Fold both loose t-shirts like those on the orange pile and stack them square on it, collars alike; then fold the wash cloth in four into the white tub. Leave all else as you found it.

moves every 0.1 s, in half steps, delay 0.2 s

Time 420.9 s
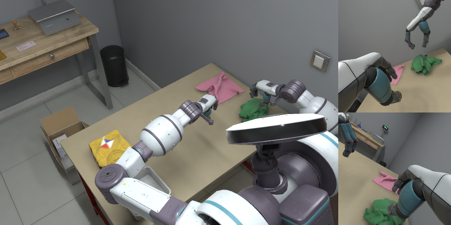C545 R604779550486595526455470584040t522528653i530588655m506588654e702785445 L546780532520592533452539421040t522472653i530412654m506412655e442750414

R544500500 L590520537506512497500e558518551
R537500501498504499500 L585524536506510497500e559520546
R532500500 L577528534506508497500
R526502499 L572528531505506496500
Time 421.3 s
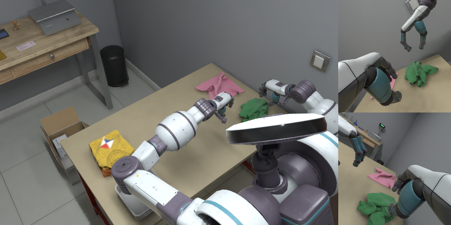C545 R615779550487595527458470585040t522528653i530588655m506588654e703786438 L565785539525591534447542427040t522472653i530412654m506412655e454753425

R522500499 L566532530505504496500
R519500499 L562534529505504496500
R514498499 L556536526505504496500
R512500500 L550532525504504498500
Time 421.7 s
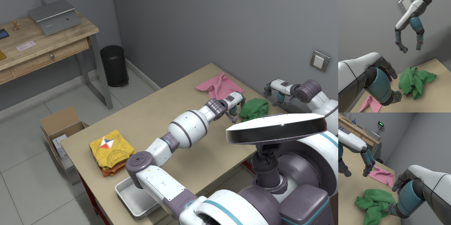C545 R620779549487596526458471586040t522528653i530588655m506588654e704787435 L580791546529589536444546431040t522472653i530412654m506412655e466759432

L530520516
L511508504
hold
hold
